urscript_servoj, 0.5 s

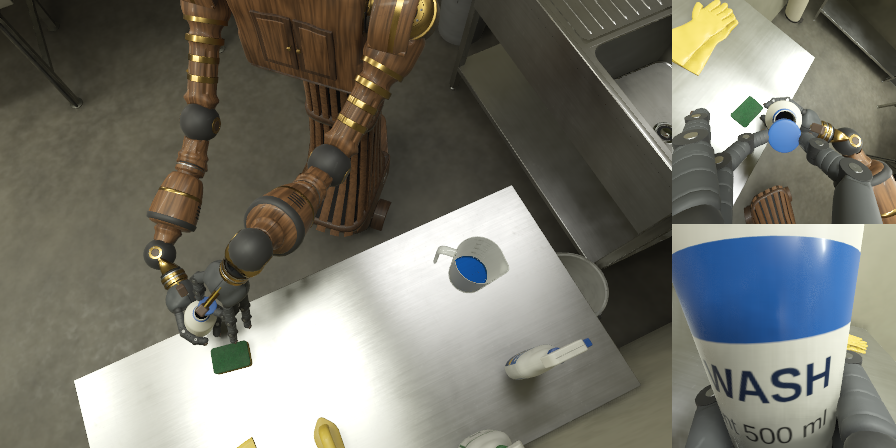R joints 42 -5 39 77 -49 -17, 801 2 1019, 58 78 -22, 81 -53 27, 16, tips 0 -21 142, 23 12 144, 0 12 144, -23 12 145. L joints 51 -13 77 12 -100 88, 742 36 1198, 41 -41 -82, -32 -90 29, 30, tips 0 25 145, 23 -87 141, 0 -23 146, -23 -89 140. Torso joints 885. Camera 820 395 2191, -31 -17 -94, -36 93 -5
servoj([0.7367, -0.0873, 0.6762, 1.3523, -0.8477, -0.2952]) # right
rq_move(224) # right
set_thumb([0.000, -0.021, 0.142]) # right
set_index([0.023, 0.012, 0.144]) # right
set_middle([0.000, 0.012, 0.144]) # right
set_ring([-0.023, 0.012, 0.145]) # right
servoj([0.8868, -0.2293, 1.3501, 0.2152, -1.7380, 1.5430]) # left
rq_move(194) # left
set_thumb([0.000, 0.025, 0.145]) # left
set_index([0.023, -0.087, 0.141]) # left
set_middle([0.000, -0.023, 0.146]) # left
set_ring([-0.023, -0.089, 0.140]) # left
set_torso([0.885])

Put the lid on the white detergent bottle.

servoj([0.7376, -0.0873, 0.6762, 1.3489, -0.8483, -0.2919]) # right
rq_move(255) # right
set_thumb([0.000, -0.003, 0.136]) # right
set_index([0.023, 0.006, 0.143]) # right
set_middle([0.000, 0.005, 0.143]) # right
set_ring([-0.023, 0.005, 0.142]) # right
servoj([0.8950, -0.2395, 1.2810, 0.2035, -1.6655, 1.5350]) # left
rq_move(224) # left
set_thumb([0.000, 0.004, 0.137]) # left
set_middle([0.000, 0.011, 0.132]) # left
